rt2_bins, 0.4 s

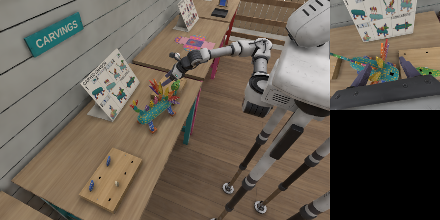R 734 -56 247, 63 21 -74, 30 -95 -2, 78. Base. Camera 283 733 933, 34 -60 -72, -86 -51 2

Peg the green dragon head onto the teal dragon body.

0 131 106 119 129 127 185 73 128 128 128
